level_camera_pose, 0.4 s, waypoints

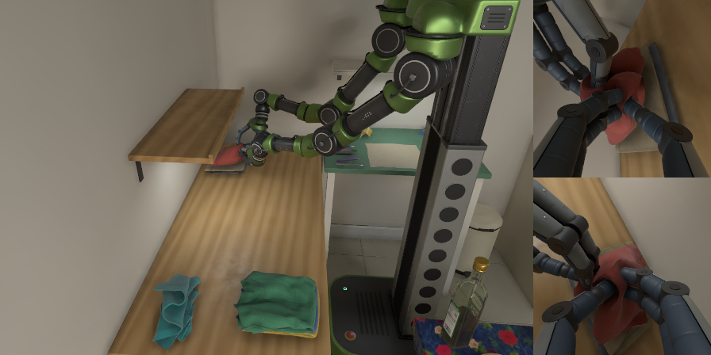R -128 772 1617, -71 61 -36, -70 -55 45, 2, tips 0 -13 144, 12 6 146, -12 6 146. L -111 806 1574, -50 32 80, 34 93 -16, 0, tips 0 10 147, 12 -7 149, -12 -7 148. Base. Camera 891, 0 51 86, 100 1 0
R468693654429561464430445545002t500500500i500500500m500500500 L472701644450532580534593484000t500500500i500500500m500500500 B500500500

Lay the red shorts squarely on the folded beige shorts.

R468693654429561465430444544001t500522489i500482490m500483491 L472701643450532580534593484000t500471483i500521488m500523489
